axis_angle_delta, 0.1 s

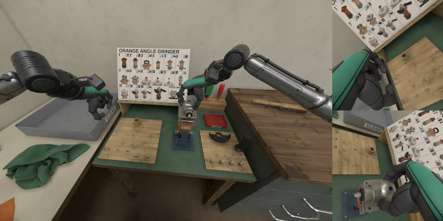R 520 -91 246, -1 1 -100, 64 77 0, 39, tips 15 20 124, 23 74 125, 6 74 125, -10 43 56, -22 42 51. L 470 225 243, 0 0 -100, -100 9 0, 15, tips 17 -26 106, 17 -69 107, 6 -44 74, -10 -40 66, -21 -39 59. Base. Head 0 31. Camera 153 0 519, 77 0 -64, 0 -100 0

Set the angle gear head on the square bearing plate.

right position: 0.0 0.0 -0.4; gripper: 2.5; thumb: 0.3 3.5 -1.2; index: -0.2 -1.9 -0.5; middle: 0.0 -1.8 -0.6; ring: 0.0 0.0 0.0; little: 0.0 0.0 0.0
left position: 0.0 0.0 0.0; gripper: 1.6; thumb: 0.0 0.1 0.0; index: 0.0 0.0 0.0; middle: 0.0 0.0 0.0; ring: 0.0 -0.1 0.0; little: 0.0 0.0 0.0
base: 0.0 0.0 0.0
